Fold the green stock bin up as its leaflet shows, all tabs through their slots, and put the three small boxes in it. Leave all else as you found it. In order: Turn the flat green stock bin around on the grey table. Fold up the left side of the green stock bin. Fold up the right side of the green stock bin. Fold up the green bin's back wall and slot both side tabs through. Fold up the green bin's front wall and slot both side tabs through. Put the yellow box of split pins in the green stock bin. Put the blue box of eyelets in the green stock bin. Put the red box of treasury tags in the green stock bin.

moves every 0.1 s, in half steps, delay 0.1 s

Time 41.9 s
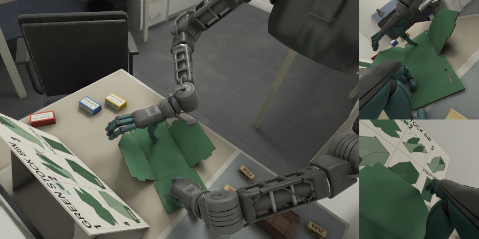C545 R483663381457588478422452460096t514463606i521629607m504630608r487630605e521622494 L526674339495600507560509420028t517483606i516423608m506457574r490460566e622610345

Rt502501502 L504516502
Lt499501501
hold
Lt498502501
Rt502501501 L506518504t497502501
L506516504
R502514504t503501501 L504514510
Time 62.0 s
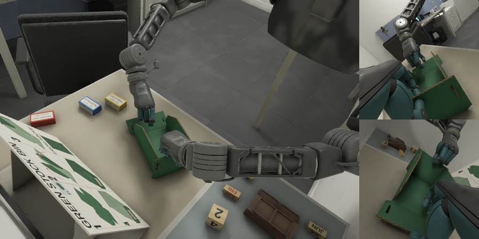C545 R493665407508597477535476409031t518515608i516577607m506544574r490540566e510598518 L515652363489598516553519418000t517467607i520452606m506455563r490457556e618609347

R519476474476500489500
R521482471474500489500
R523488469474500489500t498503498
R523496469478500491500e514528490 Le500500500
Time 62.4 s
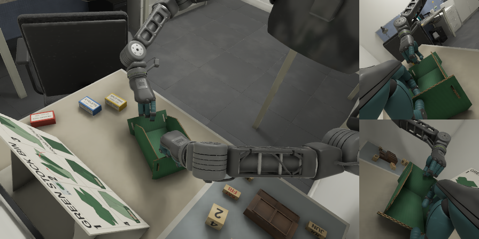C545 R495658403514591461532459415026t518520605i516577607m506544574r490540566e512601519 L515652363489598516553519418000t517467607i520452606m506455563r490457556e618609347

R523500469484500494500 L502514508
R521504471t498496501
R519506472t498494502 L502514508
R515508480498498498500t498492502
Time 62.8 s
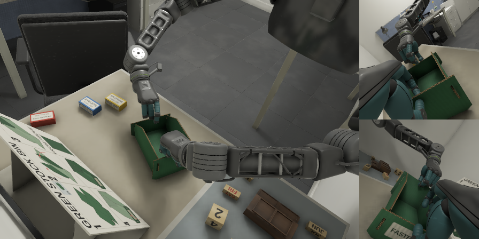C545 R499655396517587454531451419023t516522604i516577607m506544574r490540566e513604517 L515652363489598516553519418000t517467607i520452606m506455563r490457556e618609347

Rt498494502 Lt503485489i504516487
Rt498495501
Rt499495501 L502514510
Lt502485490i503516488
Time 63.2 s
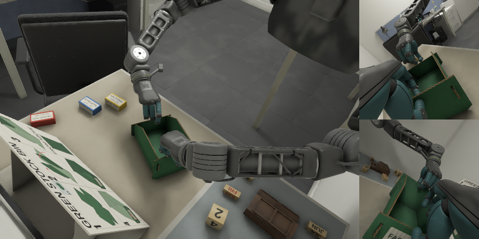C545 R499654395517587454531451419028t516518606i516577607m506544574r490540566e513604517 L515652363489598515553519418000t517467607i520452606m506455563r490457556e618609346

R508506498500500498500 L502512508t501492496i502508495
R506488506502502500500t498496501 L500508506t500501500i500501500
R500464516510504502500 L500504504t500503500i500498501
R489440524518502506500t501500500 L500502502t500505501i499496501
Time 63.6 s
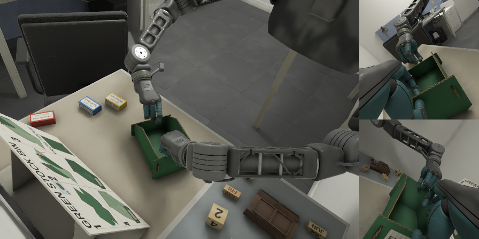C545 R500653396516588456530453417031t514514607i516577607m506544574r490540566e511600519 L515652363490598516553519418000t517467607i520452606m506455563r490457556e617609347

R479436527524498511500t502502499 L500488500t500511500i498482501m500501503r500501503
R473446529528492511500t501503499 L502468498t498514499i497479500m500501506r500501505
R461466535524484511500 L504454496t499507499m500501505r500501505
R445486543518474510500t500501500 L508452494502498502500t500497499i499495500m500500506r500501505
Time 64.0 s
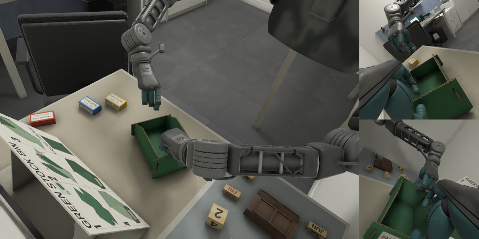C545 R495640403510596473536471411029t516516607i516577607m506544574r490540566e506589520 L515648363490598516553519418021t516480607i517433607m506456567r490459560e618608345

R435496548514468508500 L516450486504494504500t501498500i500496501m500500506r500501505
R435500550512466508500 L525448471506486506500
R435502550512466508500e485498470 L525452451498488510500t499511506i498487508
R433502550512466510500 L520462438482496510500t498511510i498491508m500500501
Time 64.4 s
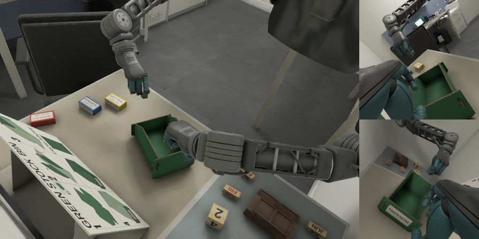C545 R481640414508598485557483420029t516517607i516577607m506544574r490540566e503589515 L519637359485597517558523422022t517479607i517427609m506457573r490460565e625608340

R431502548514466510500 L510466430472502509500t499508505i499492505
R433502550514466510500 L508470428470502507500t500506507i500490509
R439502546512468508500 L510474434474502505500t500507508i500486510
R445504543512472508500 L509480448478502505500t499520508i500480505
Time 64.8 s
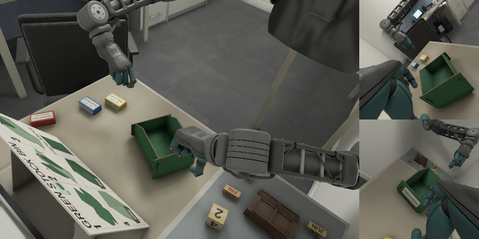C545 R466640425503600495577494436028t516517607i516577607m506544574r490540566e500589507 L521629343478598498557511418042t515491618i515411622m506457574r490460566e628602334

R461502529510480506500 L505488468486502504500t500519503
R484502514 L502496488494500502500t501512500
Lt500505499
hold
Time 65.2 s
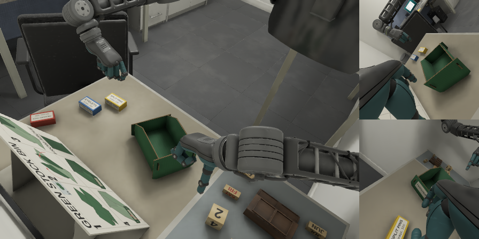C545 R460640430501600500584499445028t516517607i516577607m506544574r490540566e499589503 L522627337476597490556505417070t515511623i515395624m506457574r490460566e630601333

hold
hold
R498500498
R498500498 L500500500
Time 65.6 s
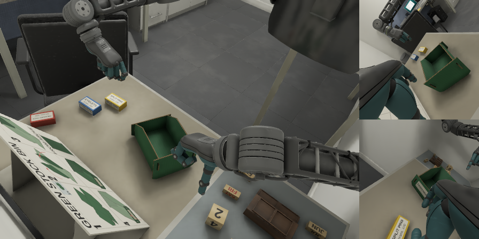C545 R460641430500600500584500445028t516517607i516577607m506544574r490540566e499589503 L522627337476597490556505417072t515512623i515394624m506457574r490460566e630601333

hold
R500500498
hold
hold
hold
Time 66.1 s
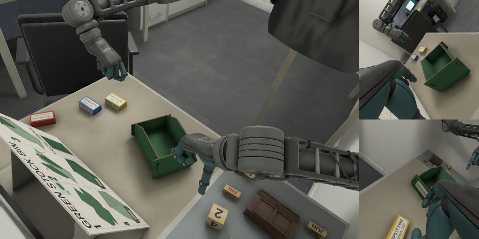C545 R460641430500600500583500445028t516517607i516577607m506544574r490540566e499589502 L522627337476597490556505417072t515512623i515394624m506457574r490460566e630601333

Rt501498504i500504506m500500505
Rt503490513i502513515m499502523
Rt500480516i505522516m499525543
Rt499476510i505519509m500557542
Rt500482503i506512502m501557524
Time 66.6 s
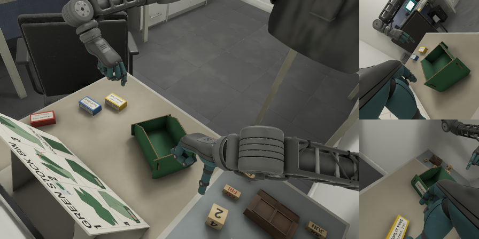C545 R460641430500600500583500445073t517497623i520601625m505570620r490540566e499589502 L522627337476597490556505417072t515512623i515394624m506457574r490460566e630601333

Rt500492500i504505499m501531505
Rt498497499m501513499
hold
hold
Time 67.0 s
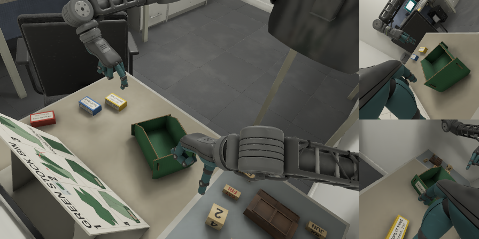C545 R460641430500600500583500445096t515488623i524602626m506605625r490540566e499589502 L522627337476597490556505417072t515512623i515394624m506457574r490460566e630601333

Rt500499500
hold
R500516500t500506502i500499500m500495500
R504544498500498500500t500505502
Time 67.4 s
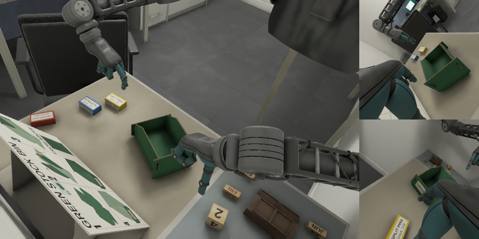C545 R459642430500600500583500445096t515489623i523600626m506605625r490540566e499589502 L522627337476597490556505417072t515512623i515394624m506457574r490460566e630601333

R508572498500496500500m500495500
R510588498t500504501i500505499m500499500
R508584498500498502500t500508502i500503499m500498501r500500498
R504566498t500501500i500506498m500499500r500500499e502516486
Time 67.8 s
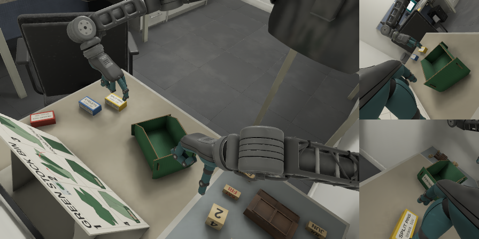C545 R461658429500600500585500447089t515496625i523598627m506601625r490540566e501595499 L522627337476597490556505417072t515512623i515394624m506457574r490460566e630601333

R500548500t500503500i500503499m500497500r500500499
R498538500t500506501i500501500m500495500r500500497
R500528500t500497499i501502499m500501500r500500501
Ri501505498m500503500
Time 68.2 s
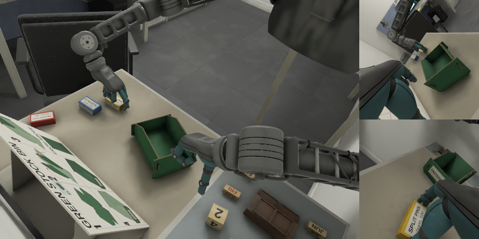C545 R461667429500600500585500447083t515499626i523598627m506597626r490540564e501597497 L522627337476597490556505417072t515512623i515394624m506457574r490460566e630601333

hold
Rt500503500i500502499m500495500
R500500500t500505500i500501499m500495500
Ri500502499m500495500
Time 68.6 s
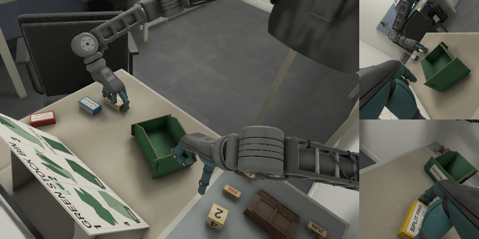C545 R461667429500600500585500447082t515498625i523596627m506596625r490540566e501597497 L522627337476597490556505417072t515512623i515395624m506457574r490460566e630601333

Rt500503500m500495500
Rt500504500i501504498m500495500
Rt500504500i501504498m500495500
Rt500504500i500509498m500495500
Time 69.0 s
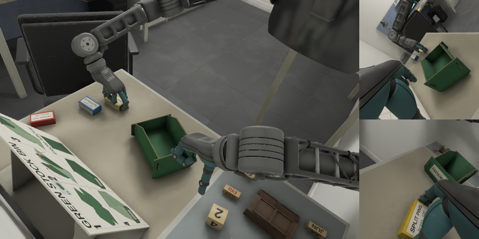C545 R461667429500600500585500447075t515503625i524595627m506590625r490540566e501597497 L522627337476597490556505417072t515512623i515394624m506457574r490460566e630601333

Rt500503500m500495500
Rt500499500i500507498m500499500
Rt500504500i500501499m500498499r500500499
Rt500509500i500498500m500496499r500500497
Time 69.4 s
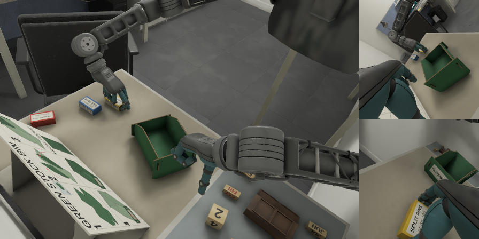C545 R461667429500600500585500447076t515503625i523601626m506588625r490540566e501597497 L522627337476597490556505417072t515512623i515395624m506457574r490460566e630601333

Rt500512500i500497501m500495499
Rr500500497
Rt499510500i501500500m500492500r500500497
Rt499509500i500499500
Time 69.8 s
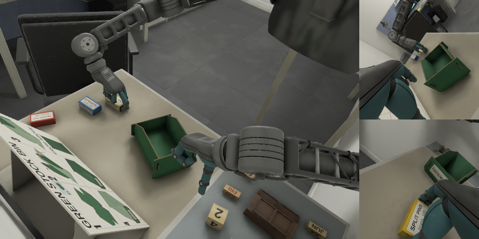C545 R461667429500600500585500447071t516507625i523597627m506589625r490540562e501597497 L522627337476597490556505417072t515512623i515394624m506457574r490460566e630601333

Rm500491499r500500497
hold
R500496500m500490499r500501497
R500470500
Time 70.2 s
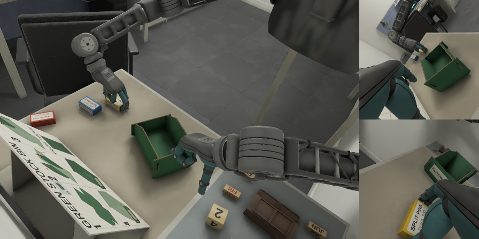C545 R461667429500600500585500447070t515507625i523596627m506589625r490541558e501597497 L522627337476597490556505417072t515512623i515394624m506457574r490460566e630601333

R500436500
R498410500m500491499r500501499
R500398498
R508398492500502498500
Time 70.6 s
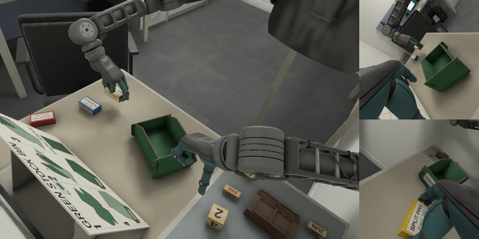C545 R461650429499600500585501447071t515507625i523596627m506589625r490542557e500592502 L522627337476597490556505417072t515512623i515395624m506457574r490460566e630601333

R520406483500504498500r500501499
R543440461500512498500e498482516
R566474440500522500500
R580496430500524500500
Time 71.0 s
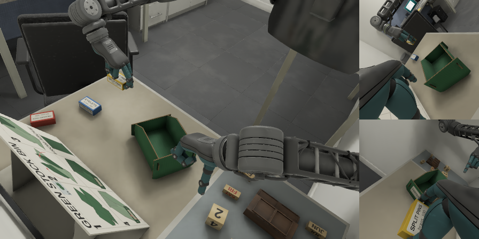C545 R470636421499600500579501439071t515507625i523596627m506589625r490543556e499588505 L522627337476597490556505417072t515512623i515395624m506457574r490460566e630601333

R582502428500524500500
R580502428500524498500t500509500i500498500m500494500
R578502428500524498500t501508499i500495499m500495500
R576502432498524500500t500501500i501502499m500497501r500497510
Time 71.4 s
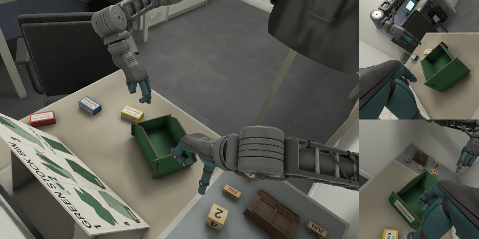C545 R487636406500600501567501426052t515518625i523593627m506579625r490543556e500591504 L522627337476597490556505417072t515512623i515394624m506457574r490460566e630601333

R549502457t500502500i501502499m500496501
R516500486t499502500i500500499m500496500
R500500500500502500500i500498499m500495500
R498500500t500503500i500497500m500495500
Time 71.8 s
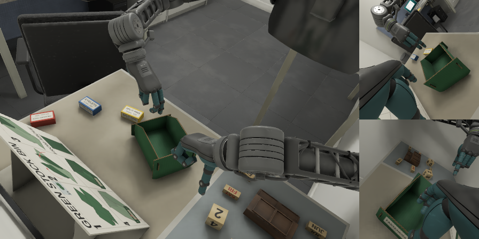C545 R494636400500600500562500422047t515521624i524593626m506573625r490540566e501593503 L522627337476597490556505417072t515512623i515395624m506457574r490460566e630601333

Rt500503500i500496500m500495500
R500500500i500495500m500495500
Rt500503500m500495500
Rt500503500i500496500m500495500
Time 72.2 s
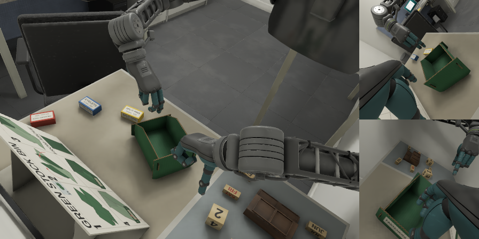C545 R494637400500600500562500422039t515524624i524588625m506567625r490540566e501593503 L522627337476597490556505417072t515512623i515395624m506457574r490460566e630601333

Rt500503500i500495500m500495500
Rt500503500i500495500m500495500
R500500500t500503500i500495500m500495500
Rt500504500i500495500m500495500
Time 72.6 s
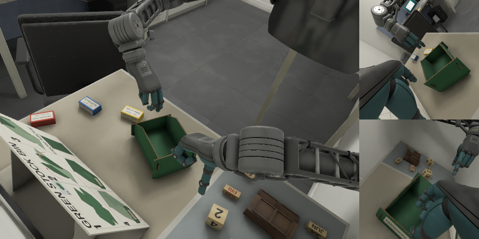C545 R494637400500600500562500422029t515527624i524582625m506560625r490540566e501593503 L522627337476597490556505417072t515512623i515395624m506457574r490460566e630601333

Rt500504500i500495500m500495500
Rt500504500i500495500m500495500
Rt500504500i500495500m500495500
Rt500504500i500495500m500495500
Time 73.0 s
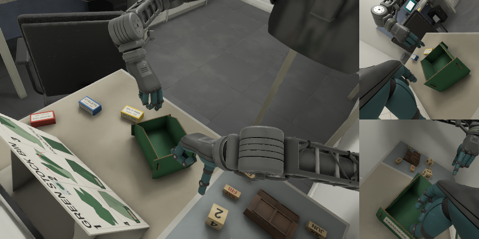C545 R494637400500600500562500422018t515532625i524576626m506554626r490540566e501593503 L522627337476597490556505417072t515512623i515395624m506457574r490460566e630601333

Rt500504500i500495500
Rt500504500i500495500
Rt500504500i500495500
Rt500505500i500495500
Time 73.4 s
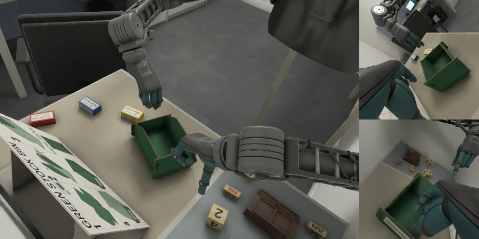C545 R494637400500600500562500422008t515537625i524569626m506551626r490540566e501593503 L522627337476597490556505417072t515512623i515395624m506457574r490460566e630601333

Rt500505500i500495500
Rt500505500i500494500
Rt499496500i500494500m500509500
Rt500483500i500508500m500522500
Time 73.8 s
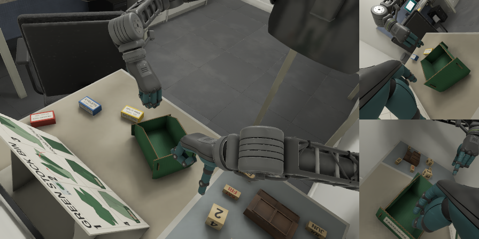C545 R494637400500600500562500422002t515541625i524562626m506553626r490540566e501593503 L522627337476597490556505417072t515512623i515395624m506457574r490460566e630601333

Rt500471500i500522500m500531500
Rt500467500i500527500m500531500
Rt500467499i500533498m500532500
Rt500478499m500523499
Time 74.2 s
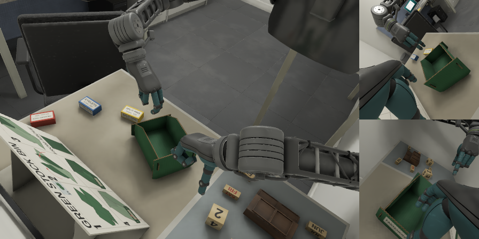C545 R494637400500600500562500422074t515503625i524593626m506593626r490540566e501593503 L522627337476597490556505417072t515512623i515395624m506457574r490460566e630601333

Rm500514499
Rt500493498m500505499
Ri500500501
hold
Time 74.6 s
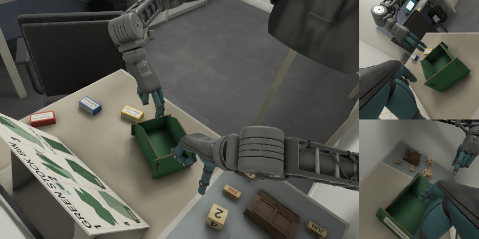C545 R494637400500600500562500422096t515490624i524606624m506606625r490540566e501593503 L522627337476597490556505417072t515512623i515395624m506457574r490460566e630601333

Rt500499500m500498500
R492502510500490500500
R477506525500476500500t500502501i500499500m500497500
R467508535500468500500
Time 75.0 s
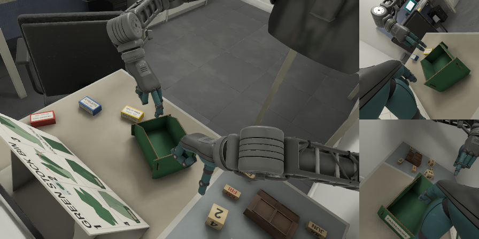C545 R492637403500600500568500427096t515489623i523602626m506604625r490540566e500593502 L522627337476597490556505417072t515512623i515395624m506457574r490460566e630601333

R465510539500466498500m500497500
R467510539500466498500t500504501i500502499m500497500
R467510537500466500500t500502500i500505498m500498500
R465508537500466500500t500504501i500505499m500498500
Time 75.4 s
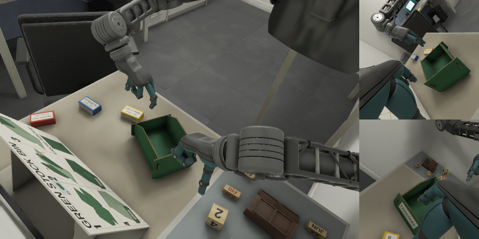C545 R484639411500600500584500446092t515492624i523598627m506601625r490540566e500593501 L522627337476597490556505417072t515512623i515395624m506457574r490460566e630601333

R467508535500468500500t500501500m500499500
R477506523502478500500i501501499
R492504510
hold
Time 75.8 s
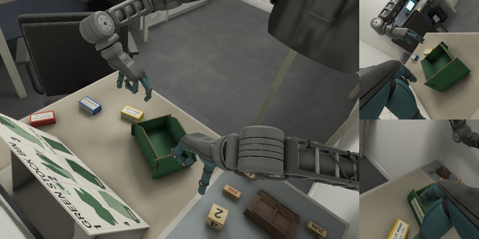C545 R479641416501600500592500461091t515494624i524600625m506600625r490540566e499593498 L522627337476597490556505417072t515512623i515395624m506457574r490460566e630601333

hold
R498530500
R496562498500498500500
R498584498
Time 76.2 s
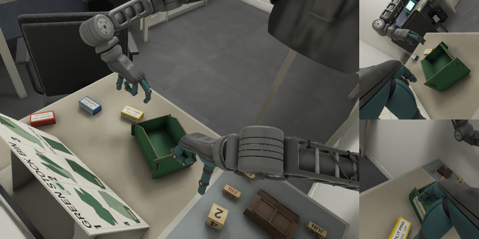C545 R479647416501600501592500461092t515493624i524601625m506600625r490540566e500595497 L522627337476597490556505417072t515512623i515395624m506457574r490460566e630601333

R498586498
R498574500
R500556500e504512490
R500542500
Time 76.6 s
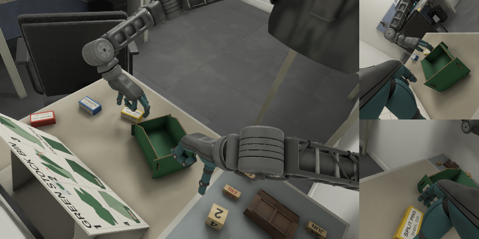C545 R479663416501600501592500462092t515493624i524601625m506600625r490540566e502600494 L522627337476597490556505417072t515512623i515395624m506457574r490460566e630601333

R500532498
R500520500
hold
hold
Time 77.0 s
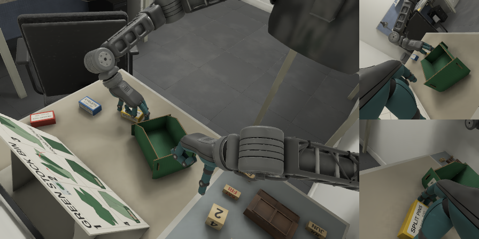C545 R479668416501600500592500462092t515493624i524601625m506600625r490540566e502601493 L522627337476597490556505417072t515512623i515395624m506457574r490460566e630601333

Rt500506500i500495500m500494500
hold
Ri500495500m500495500
R500500500t500505500i500495500m500495500
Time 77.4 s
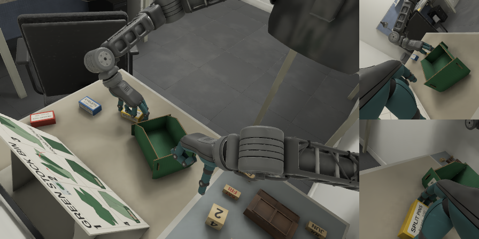C545 R479668416500600500592500462080t515499624i524595625m506594625r490540566e502601493 L522627337476597490556505417072t515512623i515395624m506457574r490460566e630601333

Rt500505500i500495500m500495500
Rt500505500i500495500m500495500
Rt500505500i500495500m500495500
Rt500501500i500495500m500495500
Rt500501500i500499500m500499500
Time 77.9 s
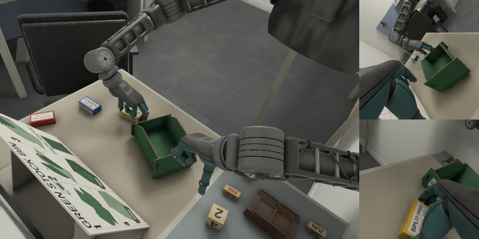C545 R479668416500600500592500462069t515504624i524588625m506589625r490540566e502601493 L522627337476597490556505417072t515512623i515395624m506457574r490460566e630601333

Rt500508500i500498500m500498500r500500499
Rt500516500i499495500m500495499r500500497
Rt500518499i499493500m500493499
Rm500492499r500500497
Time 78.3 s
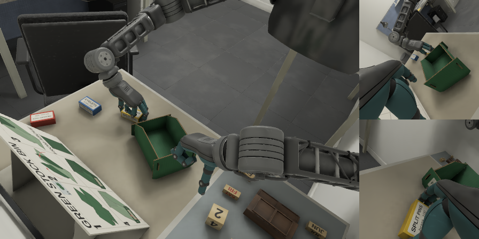C545 R479668416500600500592500462067t515506624i524588625m506588625r490540563e502601493 L522627337476597490556505417072t515512623i515395624m506457574r490460566e630601333

Rt501517499i500491500m500491499r500500497
hold
Rr500500497
hold
R500494500i499491500r500501497
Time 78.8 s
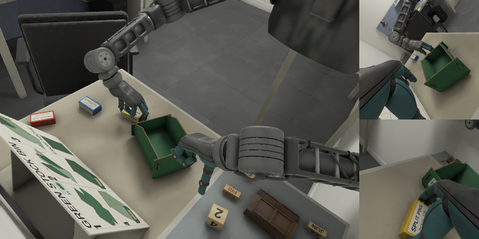C545 R479668416500600500592500462066t515506624i524588625m506588625r490540559e502601493 L522627337476597490556505417072t515512623i515395624m506457574r490460566e630601333

R500468500
R500434500
R498408498r500501499
R500398498
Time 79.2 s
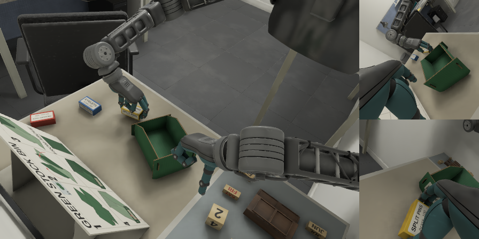C545 R479658416500600500592500462066t515506624i524588625m506588625r490541557e501597496 L522627337476597490556505417072t515512623i515395624m506457574r490460566e630601333

R506400492
R514416486500504500500r500501499
R531444471500516500500e496484510
R547474457500530500500
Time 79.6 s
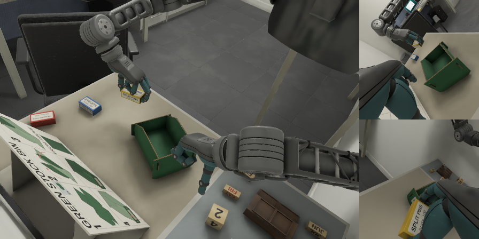C545 R481639413500600500591500459066t515506624i524588625m506588625r490542556e499592498 L522627337476597490556505417072t515512623i515395624m506457574r490460566e630601333

R557492446500538500500
R564500442500538500500
R566502440500538500500
R566502440500538500500
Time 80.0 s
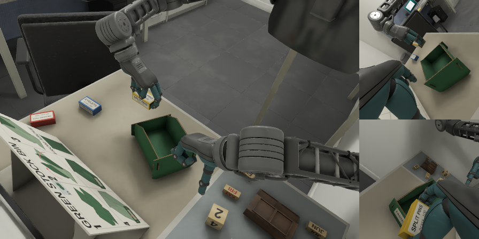C545 R493637402499600501577501436066t515506624i524588625m506588625r490543555e500594498 L522627337476597490556505417072t515512623i515395624m506457574r490460566e630601333

R564502440500538500500
R564502440498538500500
R557500446498536500500
R549500455500530498500
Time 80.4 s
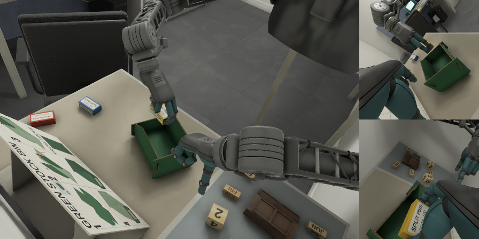C545 R505637390499600500559501419066t515506624i524588625m506588625r490543555e501597496 L522627337476597490556505417072t515512623i515395624m506457574r490460566e630601333

R529500473500518500500
hold
R500500500498500500500
R498498502
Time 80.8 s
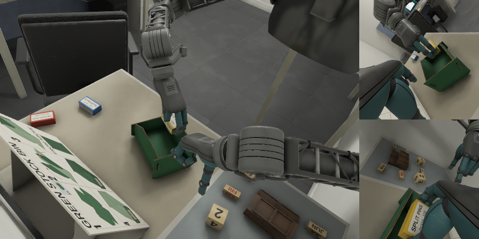C545 R512637384500600500547500412066t515506624i524588625m506588625r490543555e502599493 L522627337476597490556505417072t515512623i515395624m506457574r490460566e630601333

hold
hold
hold
R498526500
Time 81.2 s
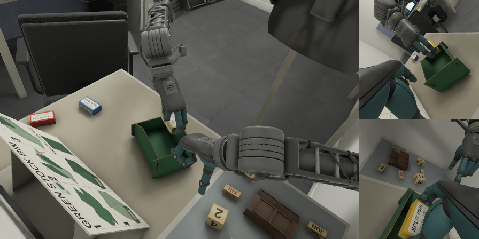C545 R512637384500600500547500412066t515506624i524588625m506588625r490543555e502599493 L522627337476597490556505417072t515512623i515395624m506457574r490460566e630601333

R498552500e506508502
R500572502502502500500
R498578500
R500582500500500500500
